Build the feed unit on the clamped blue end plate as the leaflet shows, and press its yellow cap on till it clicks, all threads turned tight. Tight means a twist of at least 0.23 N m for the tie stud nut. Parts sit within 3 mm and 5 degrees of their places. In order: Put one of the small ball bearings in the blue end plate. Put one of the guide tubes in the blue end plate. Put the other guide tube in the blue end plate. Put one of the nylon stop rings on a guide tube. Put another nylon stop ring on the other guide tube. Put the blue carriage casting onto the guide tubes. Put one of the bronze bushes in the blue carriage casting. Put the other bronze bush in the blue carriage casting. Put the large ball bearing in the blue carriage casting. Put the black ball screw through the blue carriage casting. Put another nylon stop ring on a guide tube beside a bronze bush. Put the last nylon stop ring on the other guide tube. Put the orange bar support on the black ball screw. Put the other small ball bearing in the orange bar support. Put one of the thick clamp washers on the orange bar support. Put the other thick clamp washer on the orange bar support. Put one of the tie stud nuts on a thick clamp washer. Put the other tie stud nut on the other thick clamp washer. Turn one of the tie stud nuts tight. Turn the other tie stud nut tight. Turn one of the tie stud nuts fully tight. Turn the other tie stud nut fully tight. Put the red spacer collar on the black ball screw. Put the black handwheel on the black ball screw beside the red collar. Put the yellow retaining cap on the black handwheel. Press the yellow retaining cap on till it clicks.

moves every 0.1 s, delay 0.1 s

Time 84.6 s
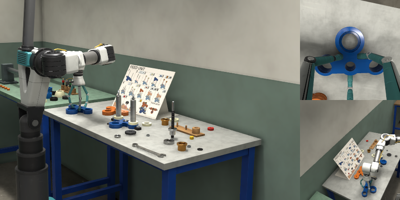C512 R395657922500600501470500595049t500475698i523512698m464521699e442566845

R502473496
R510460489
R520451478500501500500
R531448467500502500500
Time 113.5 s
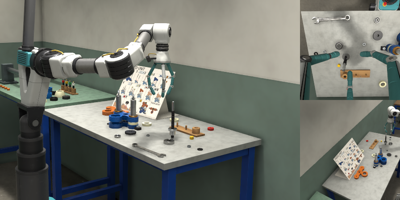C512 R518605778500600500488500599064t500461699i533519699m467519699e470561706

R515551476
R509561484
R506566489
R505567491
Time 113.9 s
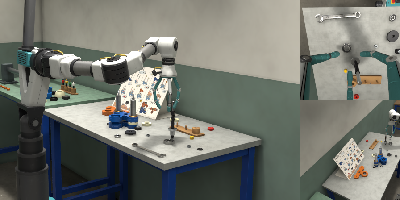C512 R524622770500600500489500599064t500461699i533519699m467519699e466565700

R504564492
R503558493
R502546495
R500532497
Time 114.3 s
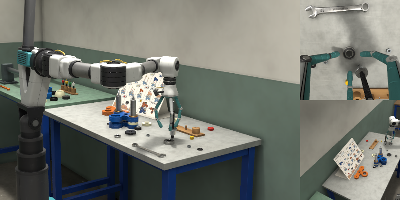C512 R526644767500600500489500599064t500461699i533519699m467519699e465569698

R499517499
hold
hold
hold
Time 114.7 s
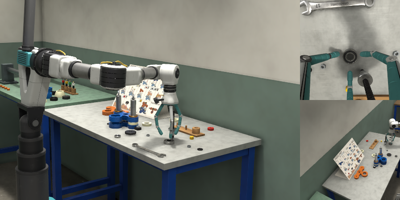C512 R526650766501600500489500599064t500461699i533519699m467519699e464571697

R499508500
R500517500
R499522500
R499519500
R499511500
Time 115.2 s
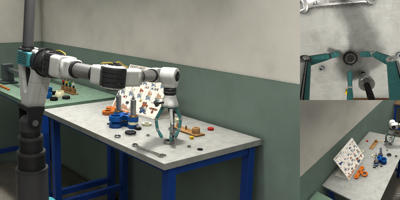C512 R526655766501600500489500599064t500461699i533519699m467519699e465572698

hold
hold
hold
hold
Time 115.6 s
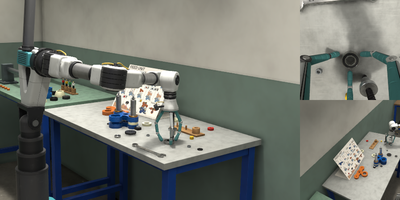C512 R526658766501600500489500599064t500461699i533519699m467519699e465572698

Rt500505500i496498500m504498500
Rt500511500i491495500m509495500
Rt500503500i496498500m503498500
Rt500507498i491495498m509495498
Rt500511497i485491496m514492496
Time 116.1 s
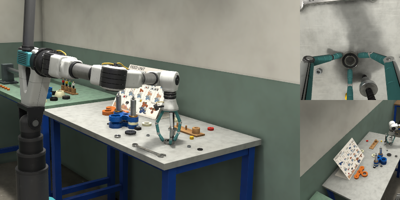C512 R526658766501600500489500599051t500468699i528516699m473516699e465572698

Rt500512498m514492497
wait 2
R498492501
R498481501
R497464503
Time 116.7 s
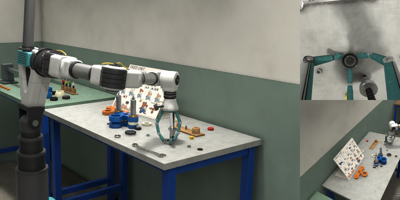C512 R526658766501600500489500599046t500471699i525515699m475515699e465572698

R494447505
R492435507
R491430508
R490428508
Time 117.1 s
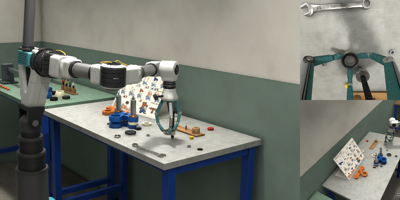C512 R525643767501600500489500599046t500471699i525515699m475514699e464570697

R490429509500500501500
R488432511
R485438515e510487511
R477452523e509487511
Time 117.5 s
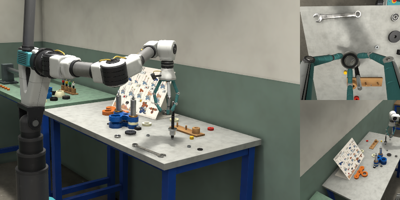C512 R522620770501600500489500599046t500471699i525515699m475514699e466567700

R466469535
R457484544
R451493549
R450496551
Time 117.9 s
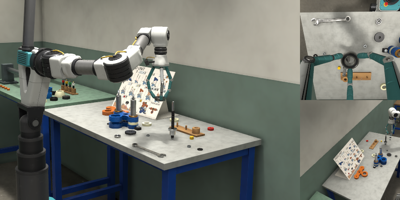C512 R513608780501600500489500599046t500471699i525515699m475514699e470563704

R449497551
R449498551i486493497m513493497
R449498551e517492529
R449498551e517489533
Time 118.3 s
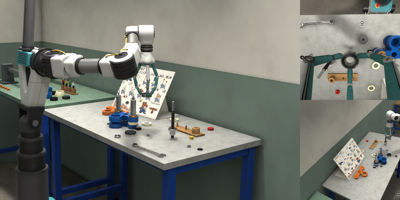C512 R496607797501600500489500599046t500471699i525515699m475515699e475561713

R449498551
R449499551
R449501551
R453510548501499500500
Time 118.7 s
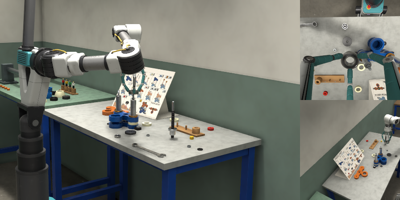C512 R480607814501600500489500599046t500471699i525515699m475515699e481557726

R459526541
R466542533e509514530
R472554527e508523523
R477558523e506526521
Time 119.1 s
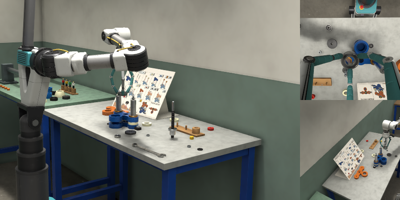C512 R466614829501600500488500599046t500471699i525515699m475515699e486558742

R479557520i487492497m514493496e505529519
R483549516
R487537510
R492523505
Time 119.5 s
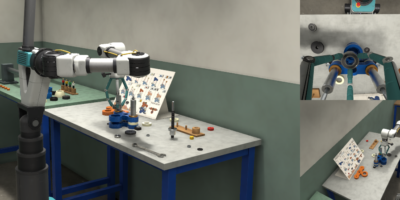C512 R460632835501600500488500599046t500471699i525515699m475515699e488567750

R496511502
hold
hold
hold
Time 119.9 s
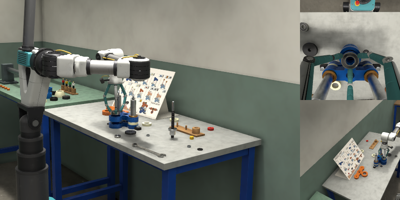C512 R457640837501600500488500599046t500471699i525515699m475515699e488570752

hold
R499502500
R499505500
R499507500
R499506501
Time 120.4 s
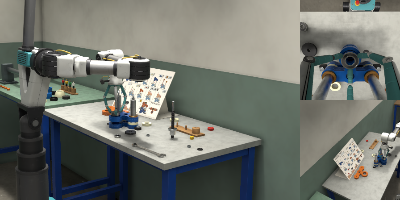C512 R457641837501600500488500599046t500471699i525515699m475515699e488571752

R499503501500500500500
hold
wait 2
R498500500t500504499i493496498m507496498
Rt500501500i500500501m500500501
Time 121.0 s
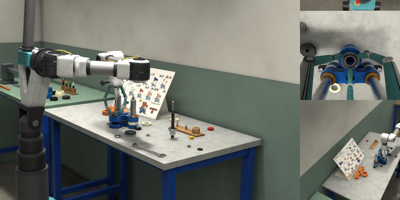C512 R457643837500600500488500599046t500471699i525515699m475515699e488572752

Rt500499500i501500500m499501500
R499496500t500498500i501501500m499501500
R501486499t500497500i502501499m498501499
R503474497t500494500i505503500m495503500
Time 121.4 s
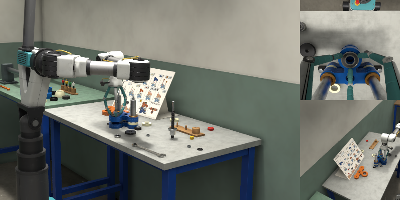C512 R457643837500600500488500599048t500470699i526516700m474516699e488572752

R509458493m495502500
R514446489
R519438485e495469478
R522437483t500499501i501500500e494470476
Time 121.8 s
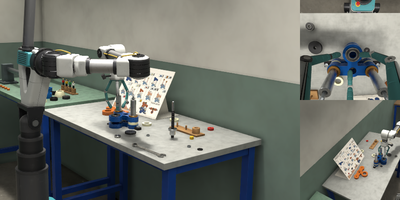C512 R460632835501600501488500599059t500464699i531518699m469518699e488567749

R528441479e492474474
R533448475e491481471
R542462469
R548477464
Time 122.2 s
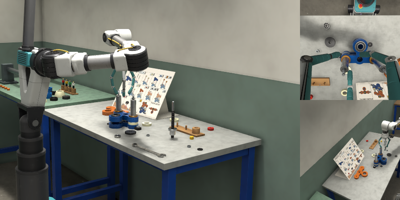C512 R469612829500600501488499599060t500463700i532518699m469518699e486557740

R553490460499501500500
R555496459
R555498459
R555499459
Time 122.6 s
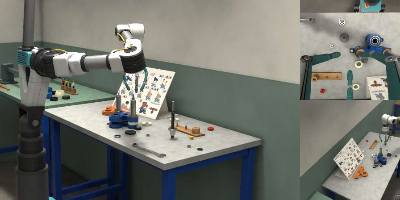C512 R484607818500600501488499599060t500463700i532518699m469518699e482558728

R555499459
R555499458e490504479
R555499459e491502482
R554498459
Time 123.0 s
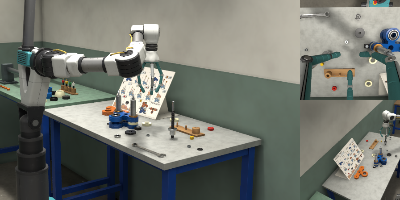C512 R506607803499600500489500599060t500463700i532518699m469518699e479561719

R551499461
R547501464
R537503472
R525503481
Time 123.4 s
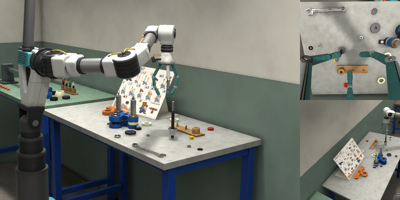C512 R524607789499600500489499599060t500463700i532518699m469518699e477562715

R513502490
hold
hold
hold
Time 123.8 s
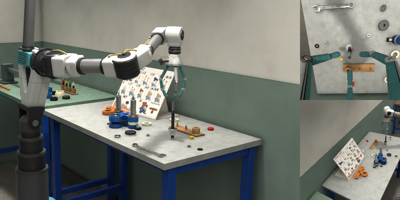C512 R531608784500600500489500599060t500463700i532518699m469518699e476562715

hold
R498508500t500503499i497498499m503499500
R498518499t500508498i491495498m508495499
R498533498t500503500i498499500m502499500
R498541499t500498501i503502501m498501501
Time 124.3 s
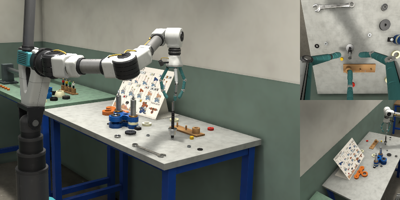C512 R531610784500600500489500599053t500467699i528516698m472516699e476563714

R498547500i505503501
R499549500500500500500e496511493
R499550500
R498549500
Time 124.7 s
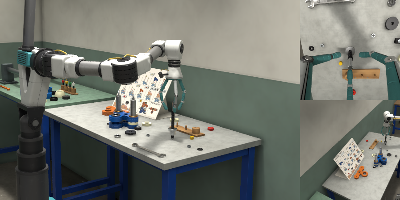C512 R531626784500600500489500599057t500465700i531518699m470517700e475567712

R498547500
R498544500
R498535500
R499525500
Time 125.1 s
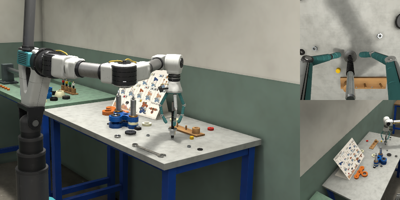C512 R531642784500600500489500599057t500465700i531518699m470517700e474571711

R498513500
hold
hold
hold
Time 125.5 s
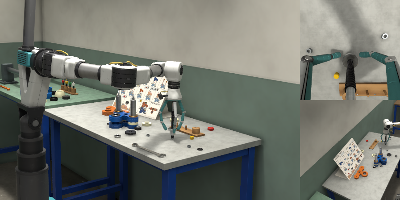C512 R531649784500600500489500599057t500465700i531518699m470517700e474573711

Rt500503500i498499500m503498500
Rt500509500i493496500m508496500
Rt500511500i490494500m509495500
Rt500506500i496498500m505497500
